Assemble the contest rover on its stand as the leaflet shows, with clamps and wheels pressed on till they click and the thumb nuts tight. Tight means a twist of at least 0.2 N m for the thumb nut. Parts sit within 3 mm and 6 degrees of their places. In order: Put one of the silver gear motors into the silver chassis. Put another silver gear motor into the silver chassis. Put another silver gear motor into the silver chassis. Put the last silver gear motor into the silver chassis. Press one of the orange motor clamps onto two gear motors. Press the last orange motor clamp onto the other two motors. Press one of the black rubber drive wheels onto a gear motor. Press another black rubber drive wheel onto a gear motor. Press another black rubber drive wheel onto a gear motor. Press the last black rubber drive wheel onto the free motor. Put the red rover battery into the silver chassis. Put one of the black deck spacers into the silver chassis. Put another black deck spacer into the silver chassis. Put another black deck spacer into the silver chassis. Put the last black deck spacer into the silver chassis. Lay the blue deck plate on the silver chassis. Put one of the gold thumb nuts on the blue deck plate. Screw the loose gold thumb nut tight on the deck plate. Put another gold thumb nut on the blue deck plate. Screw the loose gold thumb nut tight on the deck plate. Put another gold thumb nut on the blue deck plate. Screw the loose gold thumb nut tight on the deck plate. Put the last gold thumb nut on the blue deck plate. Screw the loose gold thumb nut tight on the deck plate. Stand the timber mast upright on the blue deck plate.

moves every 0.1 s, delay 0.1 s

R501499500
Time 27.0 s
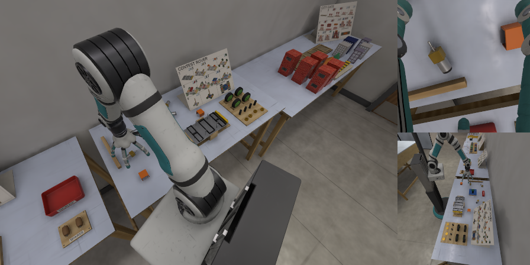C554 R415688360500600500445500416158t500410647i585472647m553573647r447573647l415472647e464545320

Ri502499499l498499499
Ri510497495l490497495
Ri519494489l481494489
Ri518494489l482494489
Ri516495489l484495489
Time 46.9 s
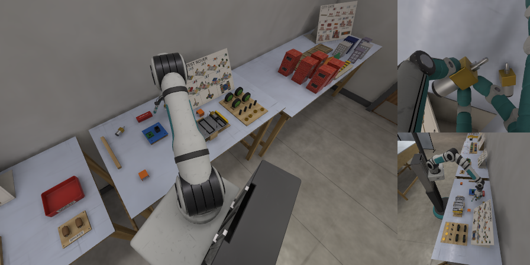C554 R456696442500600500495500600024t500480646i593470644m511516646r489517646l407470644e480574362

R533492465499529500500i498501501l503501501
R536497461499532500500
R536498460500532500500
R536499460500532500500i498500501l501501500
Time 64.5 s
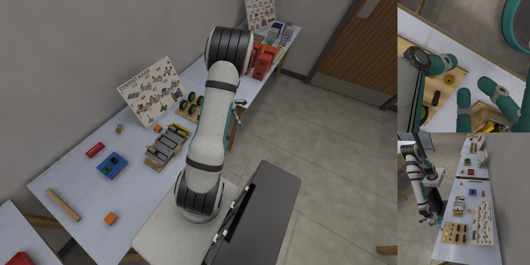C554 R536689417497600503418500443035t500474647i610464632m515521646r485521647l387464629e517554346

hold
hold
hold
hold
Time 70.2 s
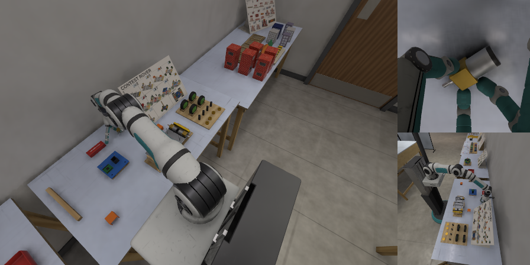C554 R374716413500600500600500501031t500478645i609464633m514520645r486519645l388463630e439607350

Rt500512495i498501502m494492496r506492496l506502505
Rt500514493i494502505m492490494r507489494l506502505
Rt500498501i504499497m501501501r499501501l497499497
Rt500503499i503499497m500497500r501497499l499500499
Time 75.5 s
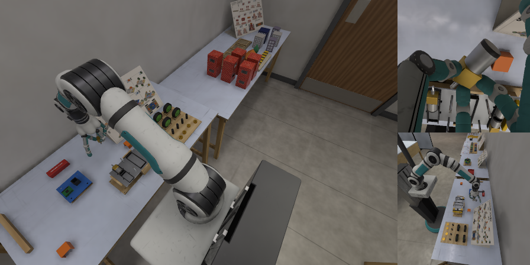C554 R373681372500600500598500521022t500483644i589471645m514517646r489514644l410471645e445562326

R523498478500490500500
R529498472500486500500
R534499466500484500500
R537499463500482500500
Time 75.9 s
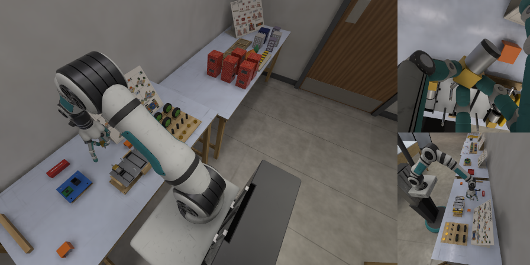C554 R383681362500600500593500538022t500483644i589471645m514517646r489514644l410471645e452552319

R539499461499481500500
R539499462499481500500
R539499462499481500500
R538500463499482500500
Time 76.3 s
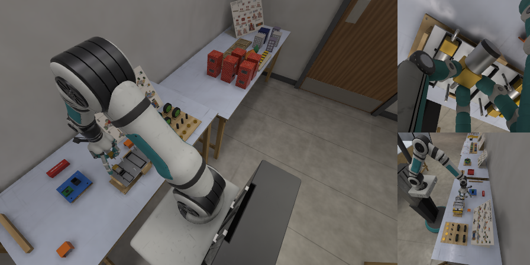C554 R399681345499600500578501563022t500483644i589471645m514517646r489514644l410471645e462542311

R533508467500484500500t501509495m490489493
R527518472500487500500
R520526481499491500500
R514530488499494500500
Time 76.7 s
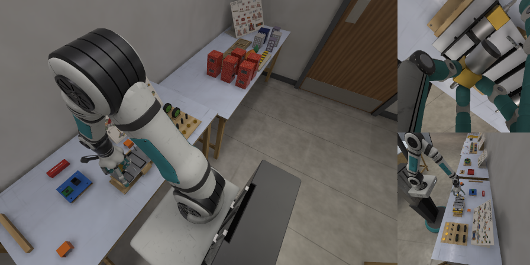C554 R412687331499600499562501578022t500483644i589471645m513518645r489514644l410471645e463540307

R508526494500496500500
R505518497500498500500
R503508498
R502502499
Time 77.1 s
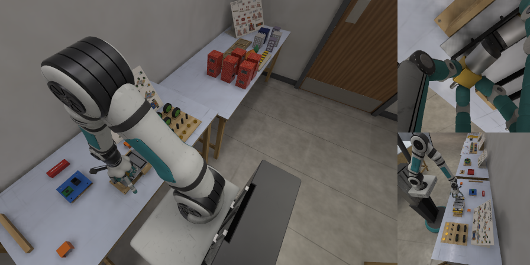C554 R415697329500600499558501582022t500483644i589471645m513518645r489514644l410471645e458544309

Rt501509495m492488493
hold
hold
Rt501509495m492488492
R501499501501505499500t501509495
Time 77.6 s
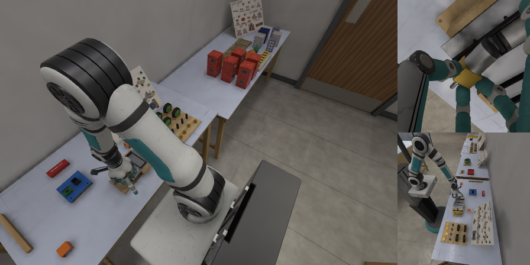C554 R415697328500600499558501581022t500483644i589471645m513518645r489514644l410471645e458544309

R500501501503513496500t501509495
R499503500504516494500t501509495r505496497
R499505500504513495500t501509495
R500507500503508497500t501509495
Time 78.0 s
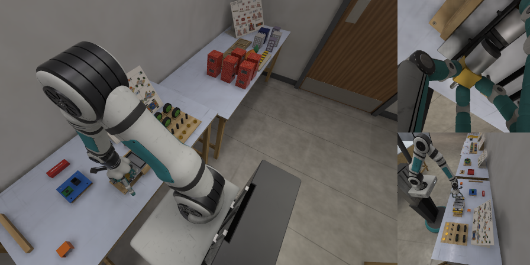C554 R415699329506600503571494570022t500483644i589471645m513517645r489514644l410471645e454546309

R502510500t501509495m493487492
R503510501t501509495
R502509501t500510494m493491494r505494496
R502507501498501496500
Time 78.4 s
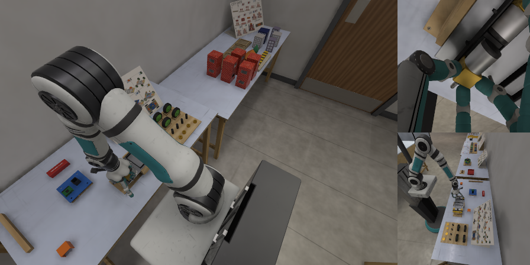C554 R414700329504600506574493566021t500483644i593468643m513517645r489513644l410471645e453547309

hold
hold
R502501502
R502496502
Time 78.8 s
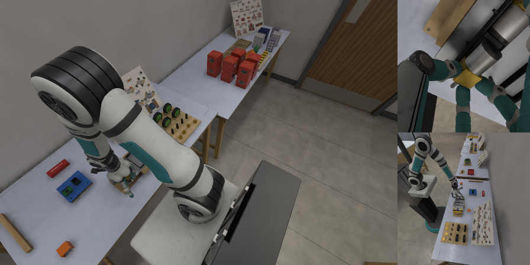C554 R414700329504600507575493566021t500483644i593468643m513518645r489513644l410471645e453546308

hold
R502499501
hold
hold
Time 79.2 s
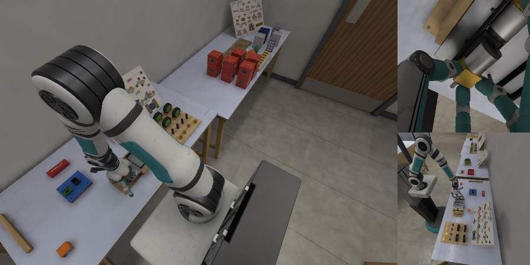C554 R414699329507600505575491566021t500483644i591469644m513518645r489513644l410471645e454546308

R502501500497500496500
R502503500496500494500
R502508500
R502512501
